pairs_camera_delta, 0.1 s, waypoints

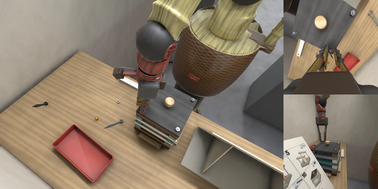R 3 42 573, -8 54 84, -2 84 -54, 20. Base. Camera 695, 8 -55 -83

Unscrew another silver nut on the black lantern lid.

position x=+0 y=-1 z=+0 rotation rx=-2.6 ry=+17.1 rz=+26.2 | base forward=+0 left=+0 turn_left=+0.0
